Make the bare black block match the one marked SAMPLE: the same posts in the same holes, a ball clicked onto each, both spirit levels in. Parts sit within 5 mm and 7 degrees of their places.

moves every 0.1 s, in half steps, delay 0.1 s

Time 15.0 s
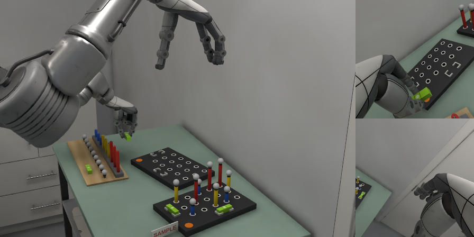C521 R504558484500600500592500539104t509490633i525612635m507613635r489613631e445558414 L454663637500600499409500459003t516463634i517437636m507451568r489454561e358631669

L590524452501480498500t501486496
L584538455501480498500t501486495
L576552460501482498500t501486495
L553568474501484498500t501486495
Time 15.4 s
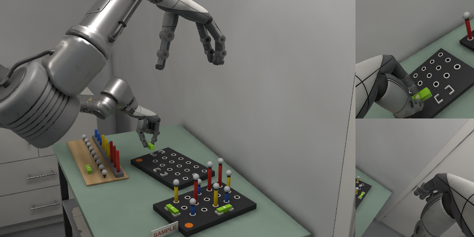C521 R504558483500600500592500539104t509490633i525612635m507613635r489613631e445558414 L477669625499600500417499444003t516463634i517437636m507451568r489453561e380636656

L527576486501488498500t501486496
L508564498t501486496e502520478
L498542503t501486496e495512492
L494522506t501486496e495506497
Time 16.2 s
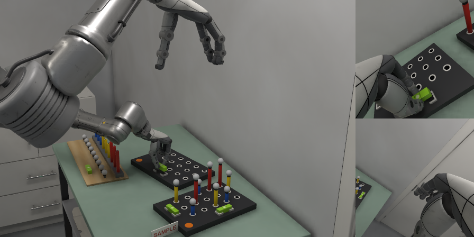C521 R504558483500600500592500539104t509490633i525612635m507613635r489613631e445558414 L485685621500600500422500437003t516463634i517437636m507451568r489453561e385641646

Lt501486496
L495498504t501486496
Lt501486496
Lt501486496
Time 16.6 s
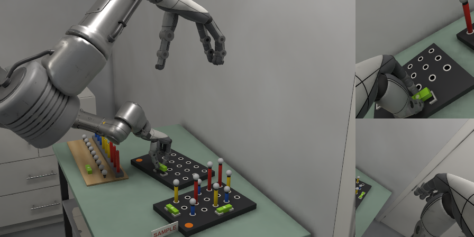C521 R504558483500600500592500539104t509490633i525612635m507613635r489613631e445558414 L485685621500600500422500437003t516463634i517437636m507451568r489453561e385641646

Lt501486496
Lt501486495
Lt501486495
L497500501t501486495
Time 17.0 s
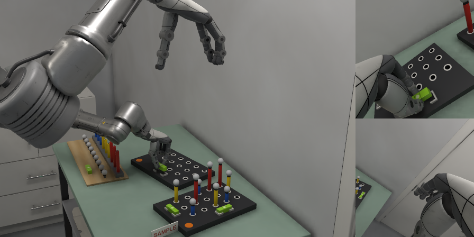C521 R504558483500600500592500539104t509490633i525612635m507613635r489613631e445558414 L484685622500600500422500437003t516463634i517437636m507451568r489453561e384641646

L495504501t501486496
L495508501t501486496
L496510500t501486496
L496510500t501486496
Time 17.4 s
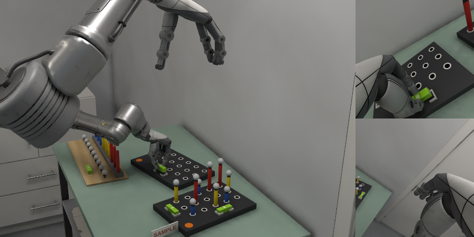C521 R504558483500600500592500539104t509490633i525612635m507613635r489613631e445558414 L484687622500600500422500437003t516463634i517437636m507451568r489453561e384642646

L497508501t501486496
L497506501t501486495
L497506501t501486495
L497506501t501486495
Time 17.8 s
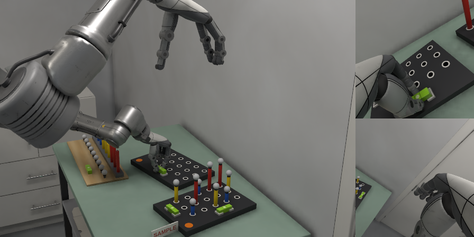C521 R504558483500600500592500539104t509490633i525612635m507613635r489613631e445558414 L484689621500600500422500437003t516463634i517437636m507451568r489453561e384643645

L497504501t501486496
Lt501486496
Lt501486496
Lt501486496
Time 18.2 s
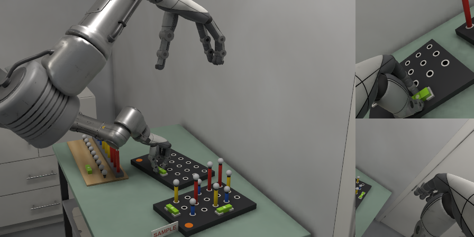C521 R504558483500600500592500539104t509490633i525612635m507613635r489613631e445558414 L484689621500600500422500437003t516463634i517437636m507451568r489453561e383643645

Lt501489496i502511496
Lt500496499i501504499
Lt500501500i500499500
hold
Li500499500
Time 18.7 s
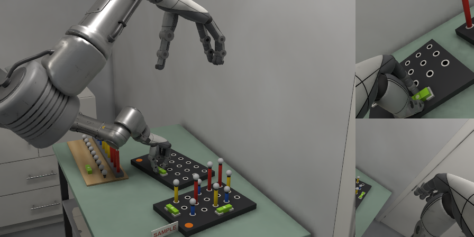C521 R504558483500600500592500539104t509490633i525612635m507613635r489613631e445558414 L484689621500600500422500437005t516465634i517435636m507451568r489453561e383643645

Lt500501500
Lt500502500i500498500
Lt499505500i499494500m500500502r500501503
Lm500500504r500501505
Lt500502500i499497500m500501504r500501506
Lm500501508r500501506
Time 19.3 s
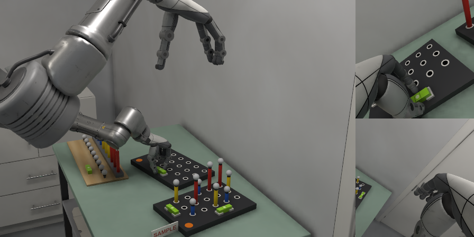C521 R504558483500600500592500539104t509490633i525612635m507613635r489613631e445558414 L484690621500600500422500437013t515469634i516430636m507452571r489455564e383643645

Lm500500505r500501505
L497496501m500499504r500502504
L497482501m500500502
L496464502m500500502
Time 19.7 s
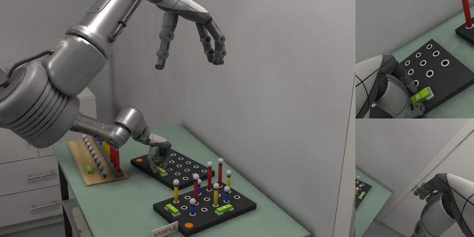C521 R504558483500600500592500539104t509490633i525612635m507613635r489613631e445558414 L484689621500600500422500437012t515469634i516430636m507452577r489456571e383643645

L489440503500502500500m499500502
L477424503500506500500m499500502e501472529
L455420508500508500500
L432428512499510502500
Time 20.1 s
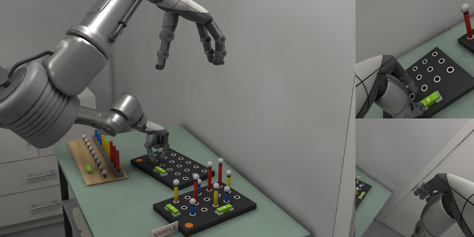C521 R504558483500600500592500539104t509490633i525612635m507613635r489613631e445558414 L482678622501600500421501439012t515469634i516430636m507452579r489457571e383640649

L412444514499510502500m500500501
L403458513499510502500
L397470515501510503500e429490548
L396480516501512503500e422488546
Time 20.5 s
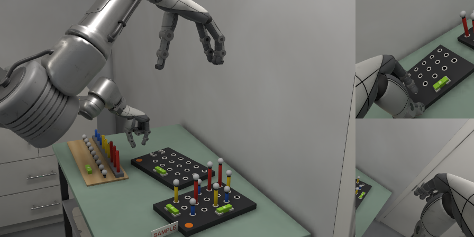C521 R504558484500600500592500539104t509490633i525612635m507613635r489613631e445558414 L463665624501600500416501446012t515469634i516430636m506453580r489457571e372638659

L395490515501512503500e413490543
L395500515499510502500e405492536
L395510515499510502500e399490532
L396520514499512502500e393488526
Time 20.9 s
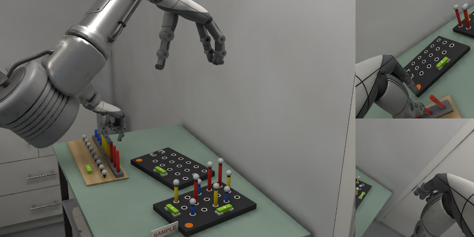C521 R504558483500600500592500539104t509490633i525612635m507613635r489613631e445558414 L441664627501600500412501452012t515469634i516430636m506453580r489457571e353636668

L403536513499512502500e391488518
L413552512499510502500e392490509
L436566508499508502500e415498497
L462572505500508500500e443508489
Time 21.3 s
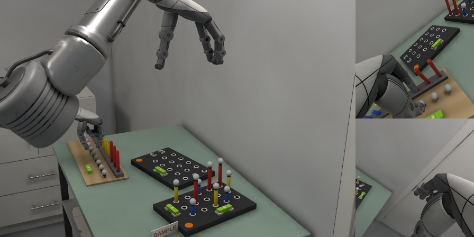C521 R504558484500600500592500539104t509490633i525612635m507613635r489613631e445558414 L422672630500600500409500460012t515469634i516430636m506453580r489457571e329634672

L483562501
L495540501
L497520501
L497504501500500500500
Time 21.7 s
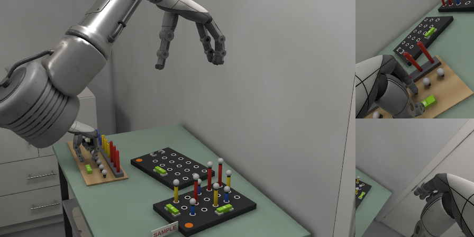C521 R504558484500600500592500539104t509490633i525612635m507613635r489613631e445558414 L419684630500600500407500462012t515469634i516430636m506453580r489457571e321636669

hold
hold
L500524500500502500500
L501546498
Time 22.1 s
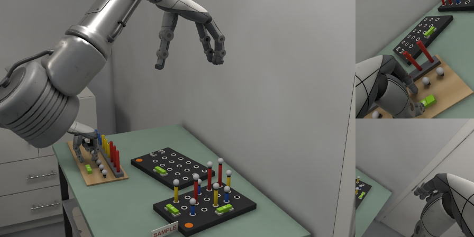C521 R504558484500600500592500539104t509490633i525612635m507613635r489613631e445558414 L419684630500600500407500462012t515469634i516430636m506453580r489457571e320636669

L499542497500502500500
L498526499
L497512501
hold
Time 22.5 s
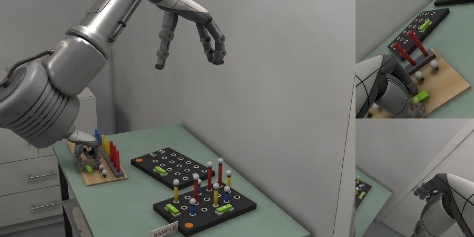C521 R504558484500600500592500539104t509490633i525612635m507613635r489613631e445558414 L419692630500600500407500464012t515469634i516430636m506453580r489457571e319640667

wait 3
L498500499
hold
hold
L500498500
hold
hold
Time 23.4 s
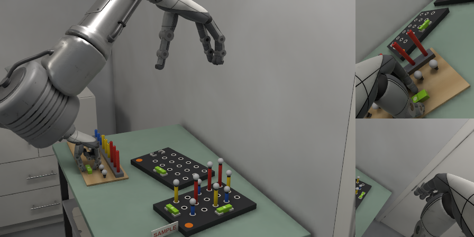C521 R504558484500600500592500539104t509490633i525612635m507613635r489613631e445558414 L419693630500600500407500464012t515469634i516430636m506453580r489457571e319640666

Lt501496500i501505500
Lt501495500i501506500
Lt501495500i501507500
Lt501495500i500506500
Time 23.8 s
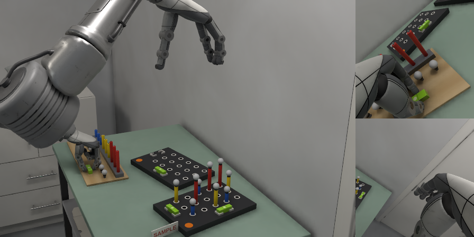C521 R504558484500600500592500539104t509490633i525612635m507613635r489613631e445558414 L420693630500600500407500464006t516465634i517434636m506453580r489457571e319640666

Lt500499500i500502500
Lt501495498i501507497m500500499
L497500501t501489496i502512495m500500496r500500497
Lt501485495i502514495
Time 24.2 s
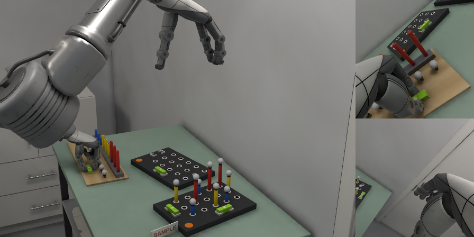C521 R504558484500600500592500539104t509490633i525612635m507613635r489613631e445558414 L420692630500600500407500464004t516465635i517437636m506453580r489457571e319640666

L497490501t501485495m500500497r500500497
L497472501t501485495m500500497r500500497
L497450501500504500500t501486495m500500497r500500497e511472521
L500432500500508500500t501487496m500500497r500500497e516458531
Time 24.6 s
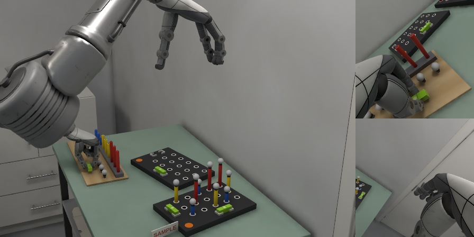C521 R504558484500600500592500539104t509490633i525612635m507613635r489613631e445558414 L420689630500600500407500464002t516463634i517437636m507452575r489457567e320639667

L510422506500516500500t501487496m500500497r500499497
L527426514500528500500t501487496m500500497r500499497
L543438522500536500500t501487496m500500497r500499497
L555450529500536500500t501487496m500500497r500499498
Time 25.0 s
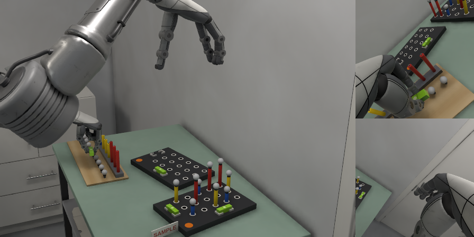C521 R504558484500600500592500539104t509490633i525612635m507613635r489613631e445558414 L422675631500600500403500475003t516463634i517437636m507452572r489456563e324628675

L564460534500536500500t501487496m500500497
L568470535498536499500t501487496m500499497r500498499
L570478536498536499500t501487496
L571484537498536499500t500487496i502514495
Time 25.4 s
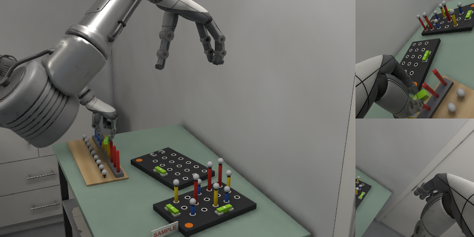C521 R504558484500600500592500539104t509490633i525612635m507613635r489613631e445558414 L436667638500600501400500502003t516463634i517437636m507452568r489455561e332615681

L572490539498536499500t500487496
L574496540498536499500t500487496
L573502538499536497500t500487496
L571506537501536498500t500487496
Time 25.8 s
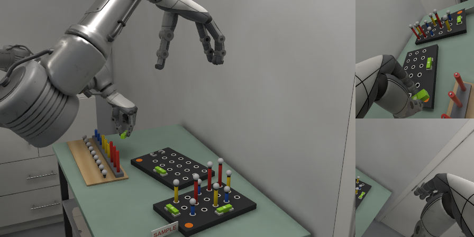C521 R504558484500600500592500539104t509490633i525612635m507613635r489613631e445558414 L451665646499600500404499529003t516463634i517437636m507451567r489454561e345606683

L571512537501536498500t500487496
L570518536501536498500t500487496
L566528534501536498500t500487496
L563538531500536500500t500487496
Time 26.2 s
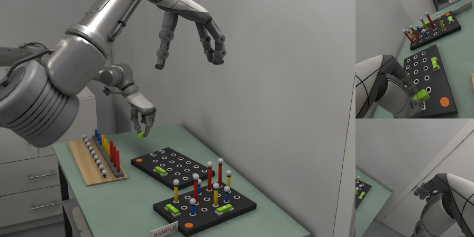C521 R504558484500600500592500539104t509490633i525612635m507613635r489613631e445558414 L469669654500600500417500556003t516463634i517437636m507451567r489454561e361604681

L553548525500536500500t500487496
L536558517501534498500t500487496
L519556511501526498500t500487496
L506544506503514499500t500487496
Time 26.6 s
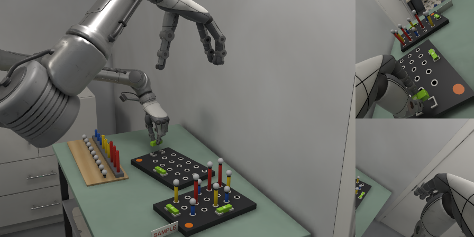C521 R504558484500600500592500539104t509490633i525612635m507613635r489613631e445558414 L479679659500600499432501573003t516463634i517437636m507451567r489454561e379610671

L499524502503506499500t500487496
L496508500t500487496
Lt500487496
Lt500487496
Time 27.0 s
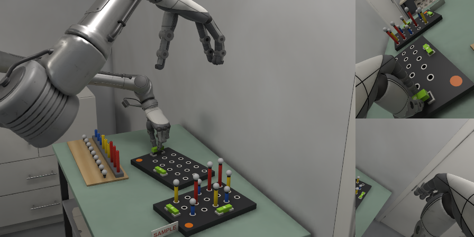C521 R504558484500600500592500539104t509490633i525612635m507613635r489613631e444558413 L480685659500600500438500578003t516463634i517437636m507451567r489454561e383613668

Lt500487496
L497502501t500487496
L496506500t500487496
L496508500t500487496
L496508500t500487496
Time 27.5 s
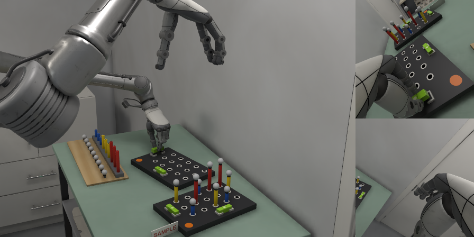C521 R504558484500600500592500539104t509490633i525612635m507613635r489613631e445558414 L480686659500600500437500578003t516463634i517437636m507451567r489454561e383613667

L497506501t500487496
L497506501t500487496
L497506501t500487496
L497506501t500487496
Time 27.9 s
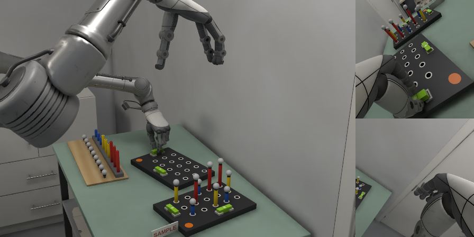C521 R504558484500600500592500539104t509490633i525612635m507613635r489613631e445558414 L480688659500600500437500578003t516463634i517437636m507451567r489454561e384614667

L497504501t500487496
Lt500487496
Lt499487496
Lt499487496
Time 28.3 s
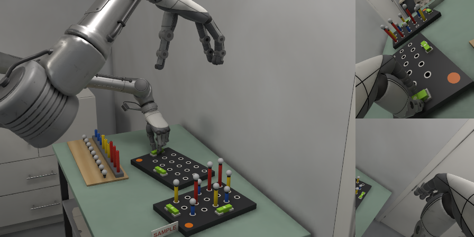C521 R504558483500600500592500539104t509490633i525612635m507613635r489613631e445558414 L480689659500600500437500578003t516463634i517437636m507451567r489454561e384615666

Lt499487496
Lt499487496
L497500501t499487496
L496500500t499487496
Lt499487496
L496502500t499487496
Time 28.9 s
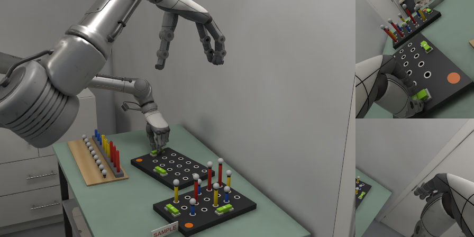C521 R504558483500600500592500539104t509490633i525612635m507613635r489613631e445558414 L480689659500600500437500578003t516463634i517437635m507451567r489454561e383615667

L496502500t499487496
L496502500t499487496
L497504498t499487496
Lt499487496
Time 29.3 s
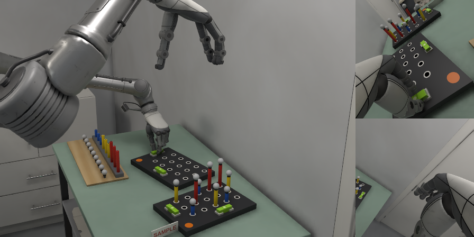C521 R504558483500600500592500539104t509490633i525612635m507613635r489613631e445558414 L479689659500600500437500578003t516464634i517438635m507451567r489454561e383615667

Lt499487496
L496504500t499487496
Lt499487496
Lt499487496
L497498501t499487496
Lt499487496
Lt499486496
Lt499486496
